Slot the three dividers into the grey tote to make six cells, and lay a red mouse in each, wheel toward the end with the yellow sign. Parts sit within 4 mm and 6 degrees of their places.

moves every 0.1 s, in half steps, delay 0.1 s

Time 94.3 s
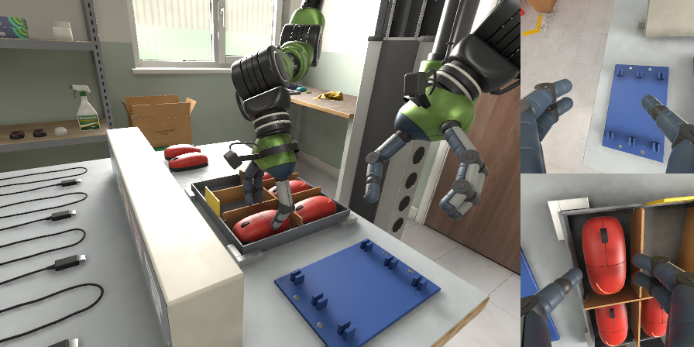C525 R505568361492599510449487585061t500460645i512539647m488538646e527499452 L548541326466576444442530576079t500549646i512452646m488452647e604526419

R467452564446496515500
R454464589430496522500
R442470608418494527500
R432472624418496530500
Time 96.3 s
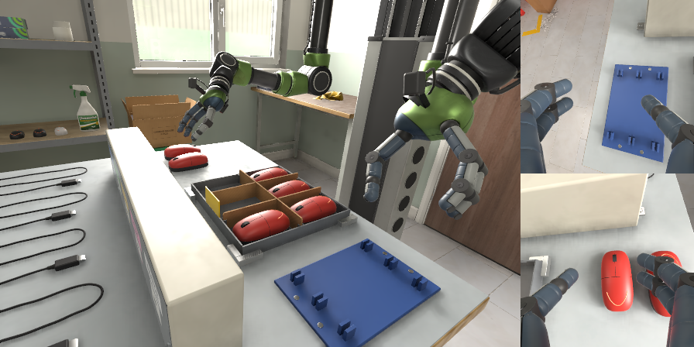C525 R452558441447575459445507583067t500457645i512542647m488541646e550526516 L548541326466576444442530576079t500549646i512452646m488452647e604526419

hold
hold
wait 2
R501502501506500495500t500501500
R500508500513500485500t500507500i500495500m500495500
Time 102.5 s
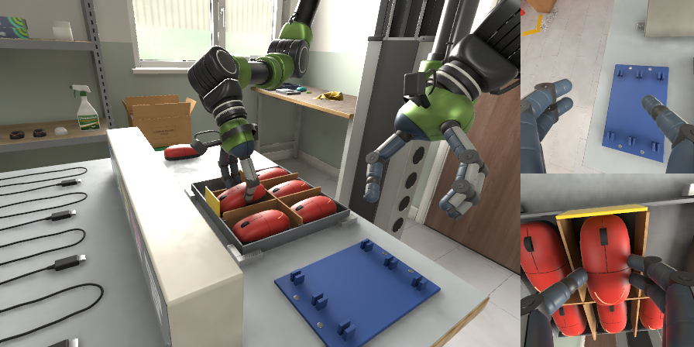C525 R493570380509599509447497585043t500470644i512529646m488531646e520507466 L548541326466576444442530576079t500549646i512452646m488452647e604526419

R500508503
hold
hold
hold
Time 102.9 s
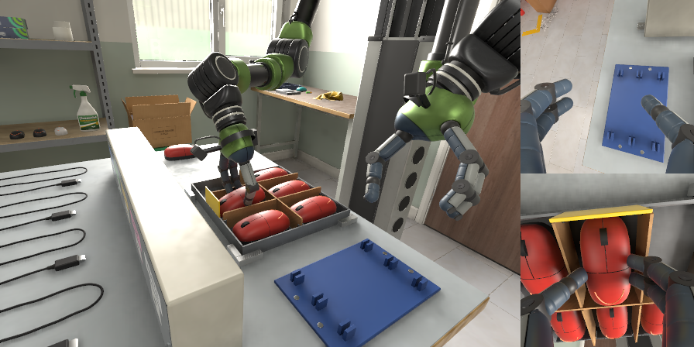C525 R493572380509599509447497585043t500470644i512529646m488531646e520507465 L548541326466576444442530576079t500549646i512452646m488452647e604526419

R501496501t500522494i500481495m500480495
Rt500508499i500493499m500493499
R501494501t500499500i500501500m500501500
R501492501t500498500i500502500m500502500
R500490503t500498500i500503500m500503500
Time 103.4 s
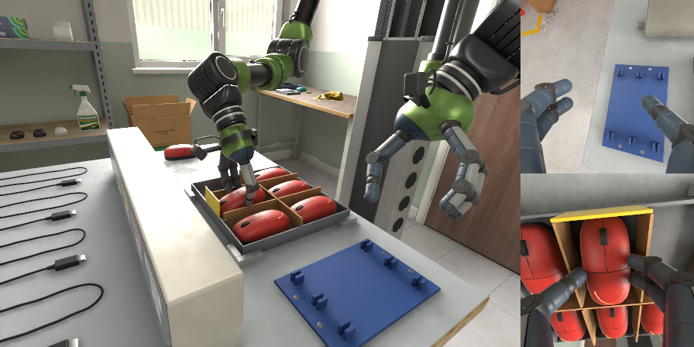C525 R493571380509599509447497585047t500468645i512530647m488532646e520507465 L548541326466576444442530576079t500549646i512452646m488452647e604526419

R501488504t500498500i500504500
R501482504t500498500
R501470504499500501500t500496500i500505500m500503500
R498454510498494507500t500491501i500509500m500508500
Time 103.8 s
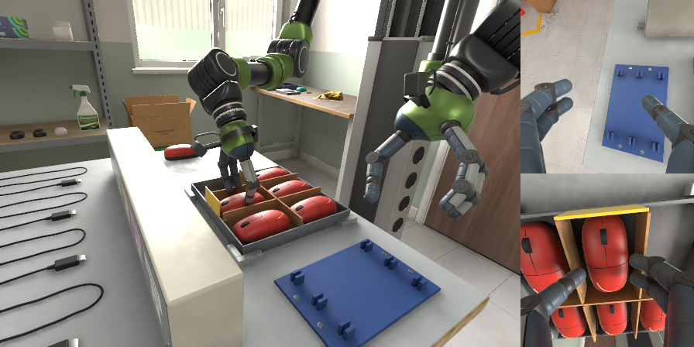C525 R493569380509599509448498585051t500466645i512534647m488534646e520507466 L548541326466576444442530576079t500549646i512452646m488452647e604526419

R495440518497488517500
R489442538495474532500
R482452557491458549500
R476466574492444565500t500499500
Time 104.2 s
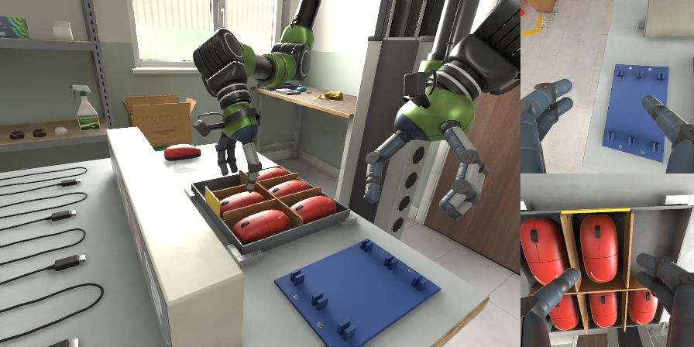C525 R491561383498600506441494581067t500458646i512542647m488541646e522510468 L548541326466576444442530576079t500549646i512452646m488452647e604526419

R473476585493436572500
R469482589499432575500
R467486594504428575500
R466488592509426574500
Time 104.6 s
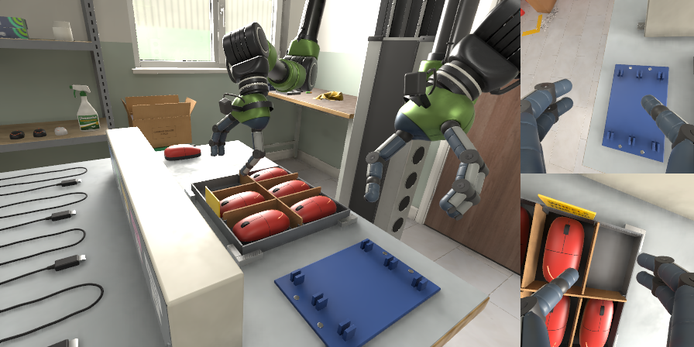C525 R486558395461592495424470558068t500457646i512542647m488541646e531518482 L548541326466576444442530576079t500549646i512452646m488452647e604526419

R464490594514424571500
R464490594520422569500
R463492595526420566500
R463494595533420562500
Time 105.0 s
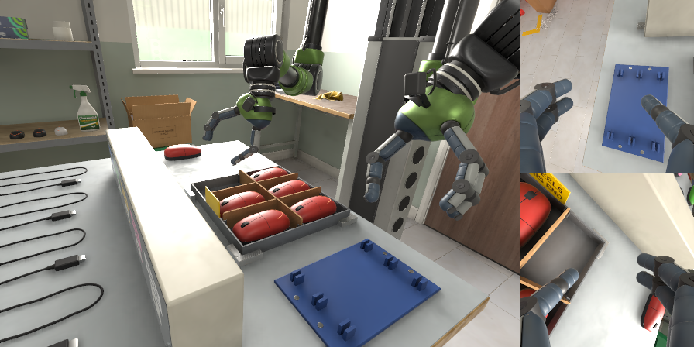C525 R479556409434572479425438522068t500457646i512542647m488542646e539524498 L548541326466576444442530576079t500549646i512452646m488452647e604526419

R461496596539420559500
R460496595543420555500
R460498595549420550500
R460500595555422547500
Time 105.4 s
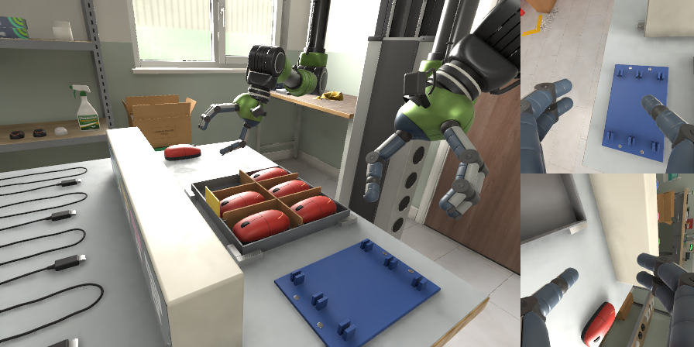C525 R472555423427556460448417479068t500457646i512542647m488542646e546526513 L548541326466576444442530576079t500549646i512452646m488452647e604526419

R460502595561424542500
R460504595565426538500
R458504593570428531500
R458506593576430525500
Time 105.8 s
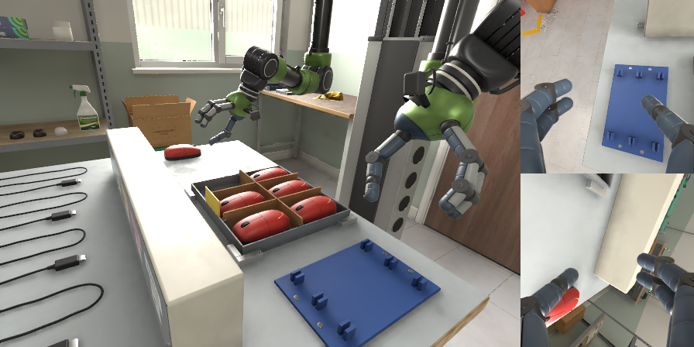C525 R466555437434554448485423438068t500457646i512542647m488542646e552526521 L548541326466576444442530576079t500549646i512452646m488452647e604526419

R457506592579432520500
R456508590583434516500
R456508590586438510500
R456508588586444504500
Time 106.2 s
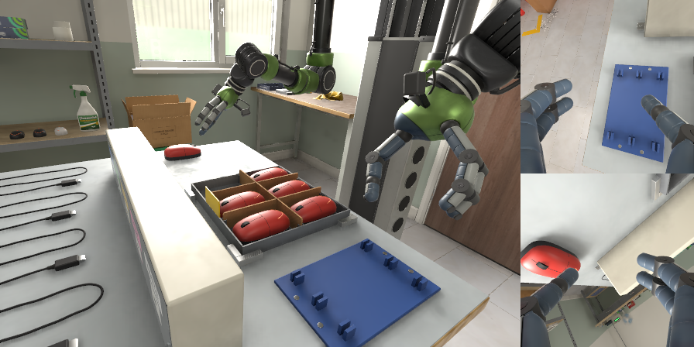C525 R459556451447569452520455413068t500457646i512542647m488541646e555525522 L548541326466576444442530576079t500549646i512452646m488452647e604526419

R459508582583450502500
R466508567569462498500
R477504549552472498500
R488502531534484498500
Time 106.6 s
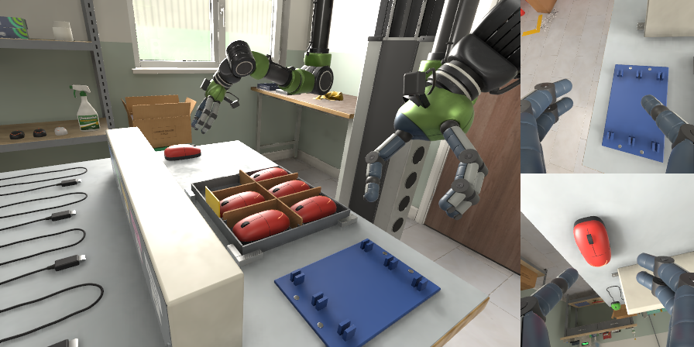C525 R453558464456585472544493411068t500457646i512542647m488541646e551526518 L548541326466576444442530576079t500549646i512452646m488452647e604526419

hold
hold
hold
hold
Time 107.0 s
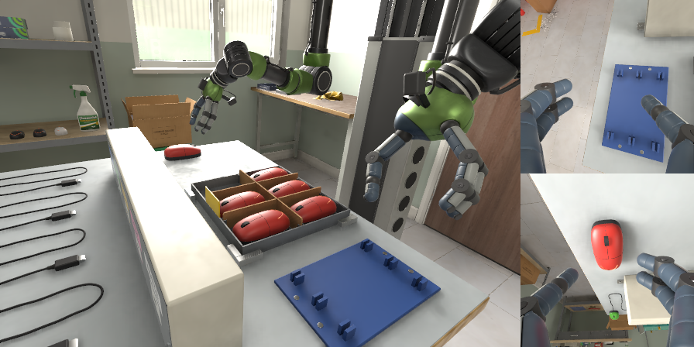C525 R452558467458588479549503413068t500457646i512542647m488541646e550526517 L548541326466576444442530576079t500549646i512452646m488452647e604526419

hold
hold
hold
R500500500
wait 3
R496506498502500493500t500504500i500496500m500497500
R488512492506500486500t500506500m500495500
R474522486512500472500t500503500i500497500m500497500
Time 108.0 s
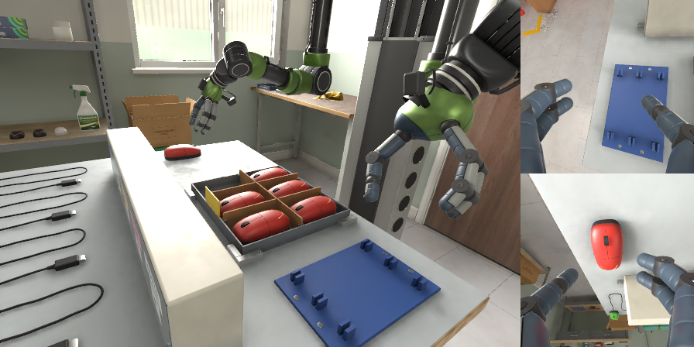C525 R452559466459589479549503413067t500458646i512542647m488541646e549526516 L548541326466576444442530576079t500549646i512452646m488452647e604526419

R461532479517500460500t500507499i500494500m500494500
R450540476522500450500t500499500i500499500m500500501
R446544471523498446500
R451544477520498451500m500502500
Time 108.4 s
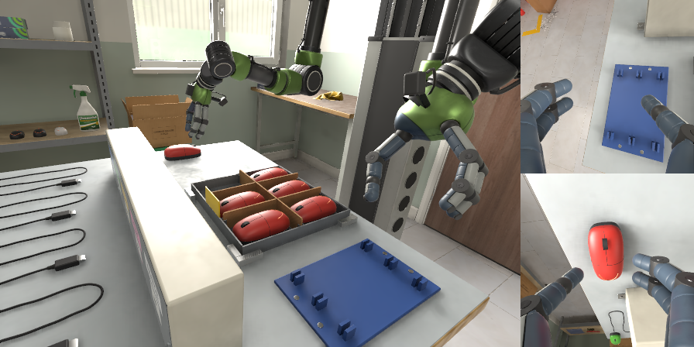C525 R447564464475596487549501413056t500464645i512536647m488536647e537525507 L548541326466576444442530576079t500549646i512452646m488452647e604526419

R462542480517500460500
R478540491512500475500
R489538494506500486500t500504500i500496500m500496500
R497532500t500505500i500495500m500495500
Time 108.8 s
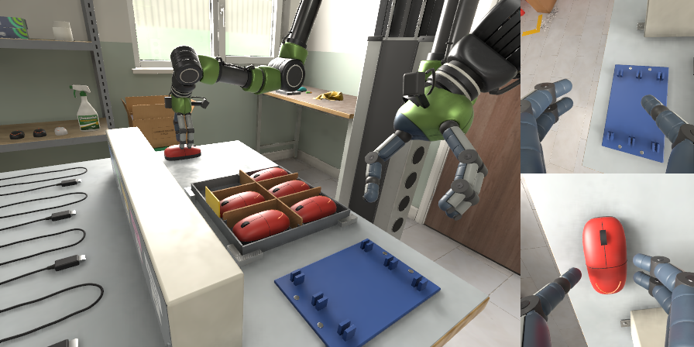C525 R441571460499600497549498413060t500461646i512538647m488538647e521520496 L548541326466576444442530576079t500549646i512452646m488452647e604526419

R500524500t500505500i500495500m500495500
R500514500t500505500i500495500m500495500
Rt500505500i500495500m500495500
Rt500501500i500495500m500495500
